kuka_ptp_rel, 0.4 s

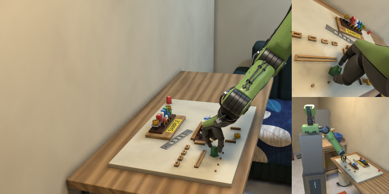R joints -16 32 100 -103 109, 258 -436 874, -12 5 -99, -31 -95 -1, 17, tips 15 25 125, 16 69 126, 6 44 74, -10 40 66. Torso joints 868. Base. Camera 1297 130 1491, -72 -60 -34, -62 78 -5

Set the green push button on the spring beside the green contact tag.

PTP_REL {A1 0.15, A2 -0.02, A3 -0.14, A4 0.00, A5 -0.09}
GRIP(7.8)
SET_thumb({thumb_x -0.2, thumb_y 5.6, thumb_z 0.0})
SET_index({index_x -0.4, index_y -5.7, index_z 0.0})
